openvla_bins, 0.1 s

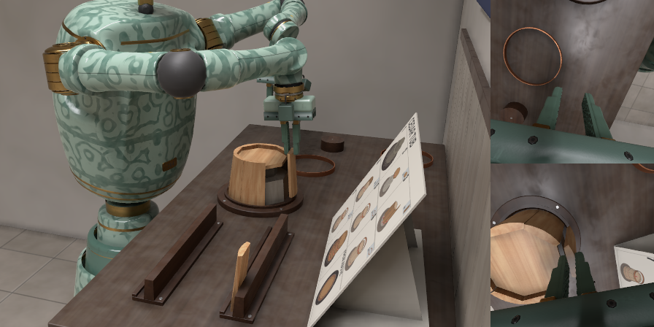R 108 -34 1333, 8 94 32, 95 3 -30, 11. L 88 -150 1576, -3 93 36, -96 -13 25, 30. Base. Camera 586, 2 -93 -36

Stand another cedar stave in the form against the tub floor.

124 129 130 130 130 129 19 128 128 128 128 128 128 70 128 128 128
